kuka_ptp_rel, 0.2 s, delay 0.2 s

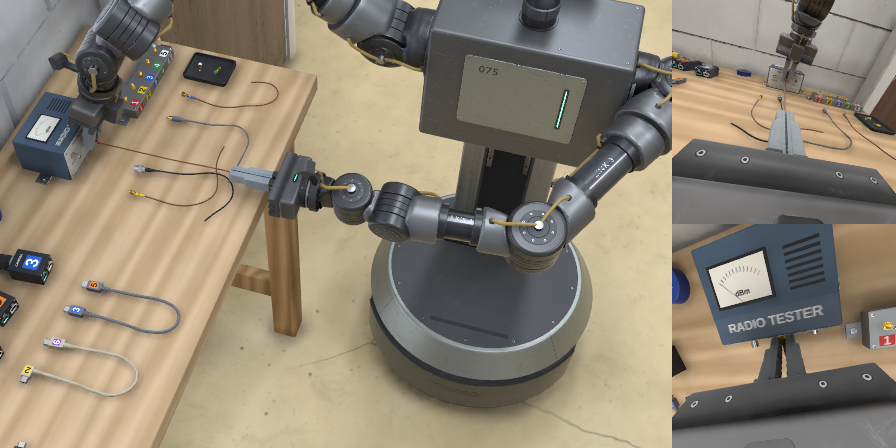R joints -14 130 -8 84 -63 26 8, 414 -718 50, 11 -25 -96, -99 -1 -12, 8. L joints 76 -24 -88 70 -2 -5 -105, 412 -439 47, 2 -100 -1, -100 -2 -1, 0. Torso joints 521. Camera 1408 38 1358, -58 -17 -80, -29 96 0

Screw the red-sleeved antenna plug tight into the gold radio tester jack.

R: PTP_REL {A1 15.92, A2 -0.61, A3 -16.78, A4 8.29, A5 15.38, A6 -7.95, A7 3.10}
R: GRIP(5.0)
L: PTP_REL {A1 0.05, A2 -0.02, A3 0.04, A4 -0.11, A5 -0.05, A6 0.06, A7 0.06}
L: GRIP(3.2)
